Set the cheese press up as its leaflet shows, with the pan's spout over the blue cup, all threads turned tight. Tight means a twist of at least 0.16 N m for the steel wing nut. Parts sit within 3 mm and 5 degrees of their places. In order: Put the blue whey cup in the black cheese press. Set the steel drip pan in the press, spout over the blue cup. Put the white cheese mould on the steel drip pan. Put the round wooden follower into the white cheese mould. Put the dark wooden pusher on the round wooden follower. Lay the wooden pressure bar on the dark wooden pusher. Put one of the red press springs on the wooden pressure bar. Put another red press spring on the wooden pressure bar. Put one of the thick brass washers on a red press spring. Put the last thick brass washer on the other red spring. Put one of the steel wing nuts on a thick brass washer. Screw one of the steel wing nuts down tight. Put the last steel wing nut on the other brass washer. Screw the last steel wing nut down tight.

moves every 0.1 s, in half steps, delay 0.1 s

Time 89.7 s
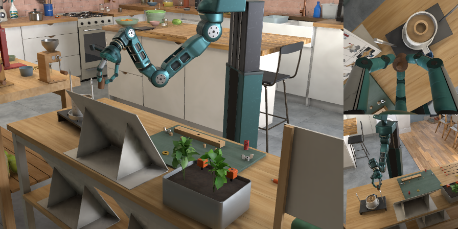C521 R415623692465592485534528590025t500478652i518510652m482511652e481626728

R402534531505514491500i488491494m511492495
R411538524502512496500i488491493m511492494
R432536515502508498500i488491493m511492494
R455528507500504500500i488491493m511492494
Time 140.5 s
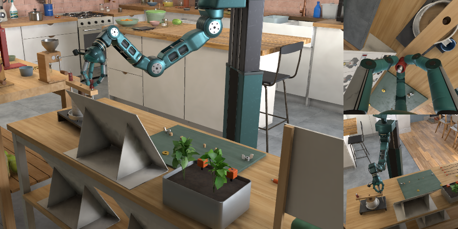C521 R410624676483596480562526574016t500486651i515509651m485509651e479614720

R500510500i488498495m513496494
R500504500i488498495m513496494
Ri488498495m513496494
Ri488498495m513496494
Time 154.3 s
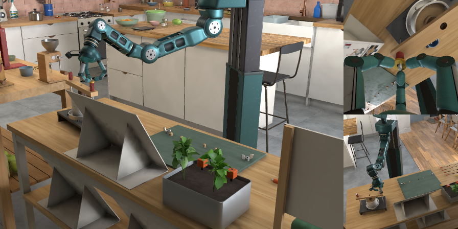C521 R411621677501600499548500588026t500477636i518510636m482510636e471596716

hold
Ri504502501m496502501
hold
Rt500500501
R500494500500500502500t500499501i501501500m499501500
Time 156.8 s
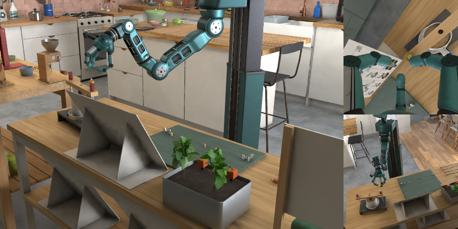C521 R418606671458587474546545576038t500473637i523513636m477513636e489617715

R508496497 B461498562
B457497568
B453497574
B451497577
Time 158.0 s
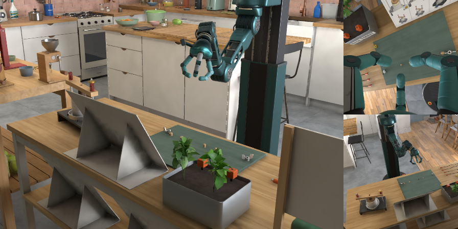C521 R527605631477587456499545589038t500473637i523513636m477513636e561617705

B503499509
B514500517
B525500535
B535501550
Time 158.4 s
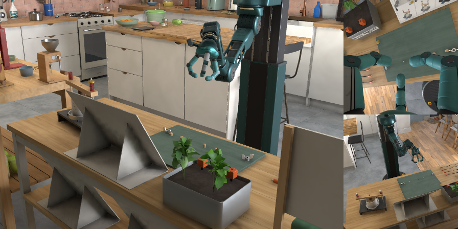C521 R531605627479586455496546589038t500473637i523513636m477513636e561617700

R503504492 B545502563
B551503571
B555504576
B556504578
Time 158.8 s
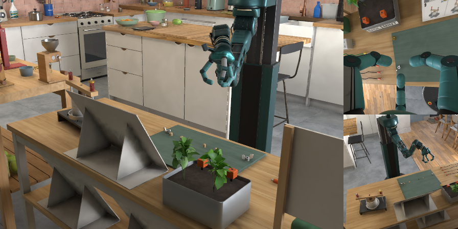C521 R549606599487587452480545587038t500473637i523513636m477513636e567617675

B555504576
B551504570
B546503562
B538502550
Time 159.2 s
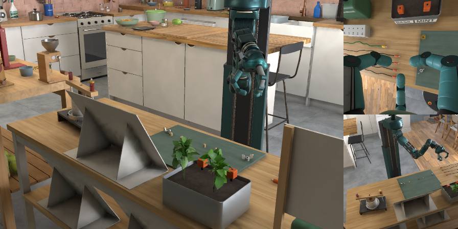C521 R576606570498587450462545581038t500473637i523513636m477513636e577617650

R500498504 B528502537
B516501522
R497496508
hold
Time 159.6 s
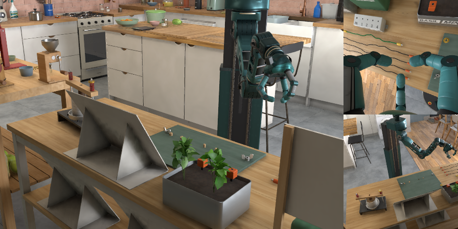C521 R591606559502587451455545577038t500473637i523513636m477513636e582617641

hold
hold
R498502496
hold
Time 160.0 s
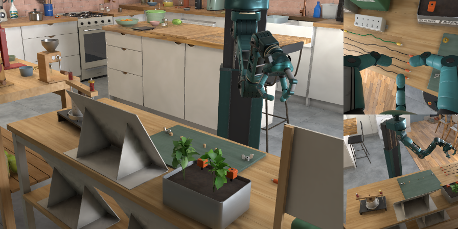C521 R589606561502587450455545577038t500473637i523513636m477513636e581617642

R500500500
hold
hold
hold
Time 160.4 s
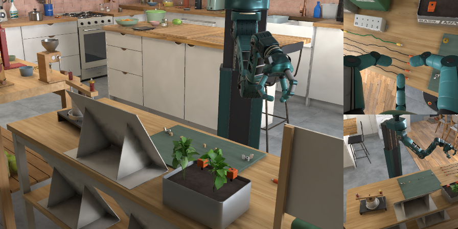C521 R589606561502587450455545577038t500473637i523513636m477513636e581617642

R488520499500502500500
R472540497502506500500
R456564495504510498500
R447580492506514499500
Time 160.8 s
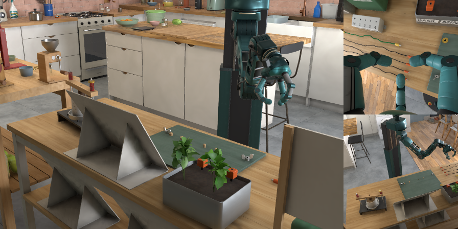C521 R586611560501587451457545579038t500473637i523513636m477513636e579621645

R443594488510516499500
R443598486516518498500
R443598486521520496500
R443594488523524496500
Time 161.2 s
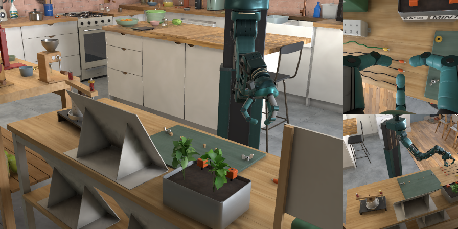C521 R574631558497591460468537587038t500473637i523513636m477514636e576625649

R441590491527524495500
R438586495527526493500
R438578499527526493500
R435574505527526493500
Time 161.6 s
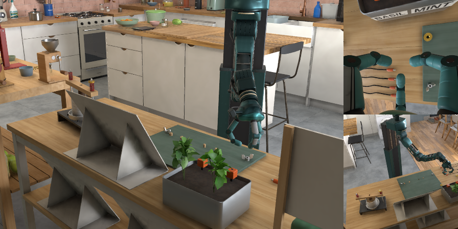C521 R561650557496598479486520597038t500473637i523513636m477514636e571621646

R430566510525526493500
R430560518523526494500
R441546520515520496500
R458530515508512497500
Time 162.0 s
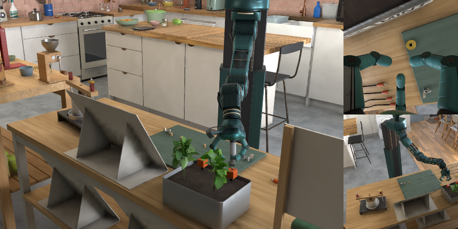C521 R547664560499600498505502600038t500473637i523513636m477513636e565615643

R477514509504506498500
hold
hold
hold
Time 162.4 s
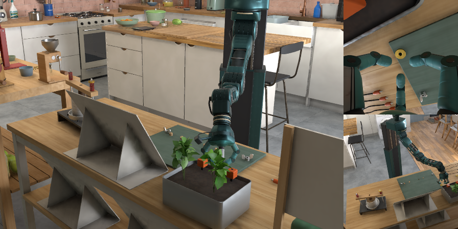C521 R543667562500600500509500600038t500473637i523513636m477514636e563614643

R502522498
R500542498
R500554500
R500552500
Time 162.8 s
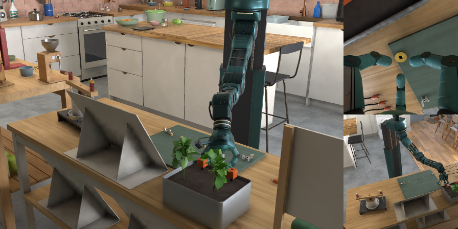C521 R543674562500600500509500600038t500473637i523513636m477513636e563613643

R502544500
R500528500
R500512500
R500504500
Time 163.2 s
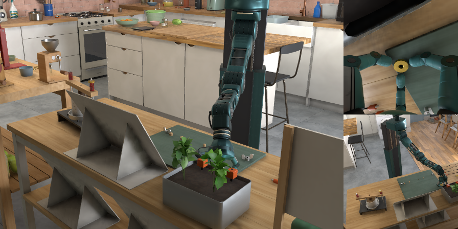C521 R543680562500600500509500600037t500473636i523513636m477513636e563612642

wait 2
Rt500503500i498499500m502499500
Rt500505500i496498500m504498500
Rt500505500
Rt500504500i496498500m504498500
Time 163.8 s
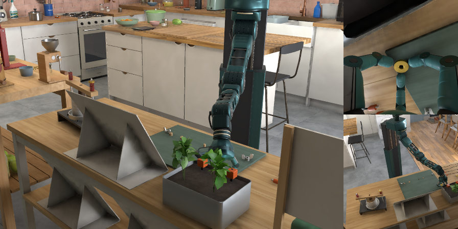C521 R543680562500600500509500600030t500477636i521512636m479512636e563613642

Rt500503500i496498500m504498500
Ri496498500m504498500
Rt500503500i496498500m504498500
Rt500499500i499500500m501500500
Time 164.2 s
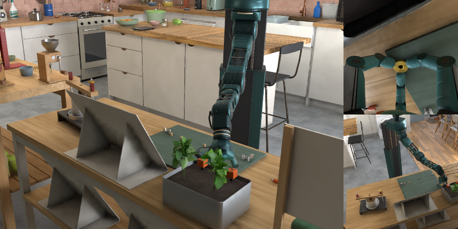C521 R543680562500600500509500600024t500480636i517510637m483510636e563613642

Rt500501499i497498498m503498498
R500504500t500503497i495497496m505497496
Ri494496496m506496496
hold
R500498500
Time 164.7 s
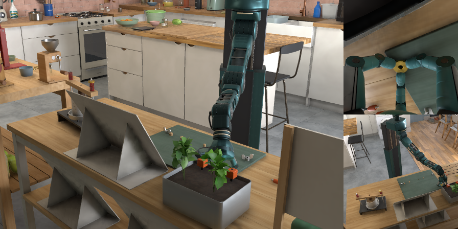C521 R543680562500600500509500600023t500480635i517510635m483510635e563612642

R500482500
R500462498498500502500
R504444500490496503500
R509434507483492506500
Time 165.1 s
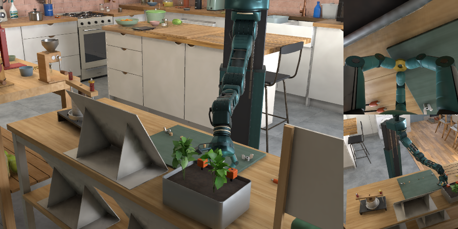C521 R543674562499600497508503600022t500480635i516509635m484509635e564617644

R511424513479488508500
R513408511475486509500
R511396509475486509500
R508392505475488509500
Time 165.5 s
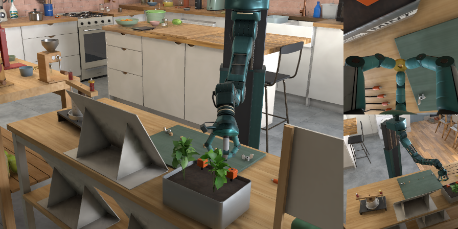C521 R545655564493598479498521598022t500480635i516509635m484509635e566627652

R502392500477490509500
R498392496479490508500
R497392494483492506500
R492392495485494506500
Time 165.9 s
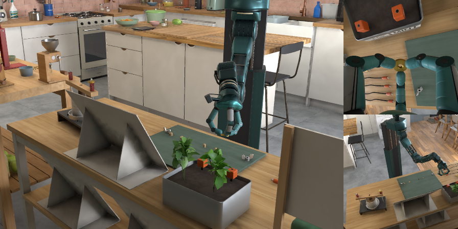C521 R545632563489593464490535593022t500480635i516509635m484509635e565625650

R492394497487496505500
R490398499490496503500
R492412499492498503500
R494436501494498501500
